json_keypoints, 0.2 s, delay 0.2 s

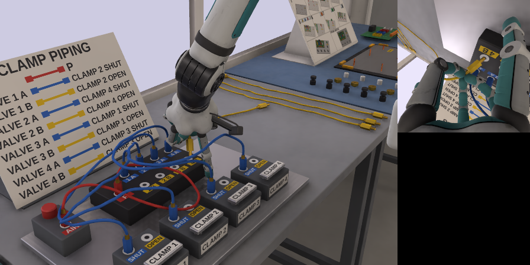R 597 165 100, 47 -39 -79, 64 77 0, 2, tips 0 -9 134, 99 -32 140, 5 7 132, -7 7 133, -99 -32 140. Base. Camera -2 843 558, 57 -69 -45, -77 -64 -1
{"arm": {"points": [540.3, 211.5, 195.3, 589.7, 156.0, 100.4, 604.0, 173.1, 100.5], "thumb": [0.0, -8.7, 133.6], "index": [99.2, -31.9, 139.9], "middle": [5.1, 7.5, 132.5], "ring": [-6.7, 6.8, 133.1], "little": [-99.2, -32.1, 139.9]}, "base": [0.0, 0.0, 0.000]}

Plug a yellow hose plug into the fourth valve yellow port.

{"arm": {"points": [548.6, 212.1, 186.3, 598.8, 157.5, 91.5, 611.6, 172.8, 91.5], "thumb": [0.0, -4.5, 130.3], "index": [98.8, -31.8, 140.1], "middle": [3.1, 4.4, 130.3], "ring": [-3.6, 4.7, 130.8], "little": [-98.5, -31.5, 140.6]}, "base": [0.0, -0.1, 0.000]}
